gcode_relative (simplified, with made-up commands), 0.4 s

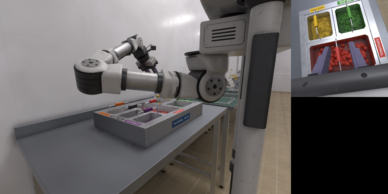R 557 -243 282, -12 -66 -74, -98 18 0, 40. Base. Camera 151 528 312, 51 -84 -17, -86 -52 -2

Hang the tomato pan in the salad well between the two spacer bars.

M2
